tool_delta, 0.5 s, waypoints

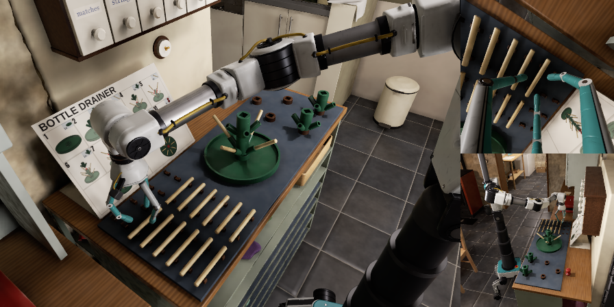R -229 661 510, 1 100 0, -83 1 56, 52, tips 0 -32 200, 28 16 200, -28 16 199. Camera 723, 0 66 75, 100 0 0

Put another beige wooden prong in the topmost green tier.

R500501520499501500490t500505500i496497500m504498500
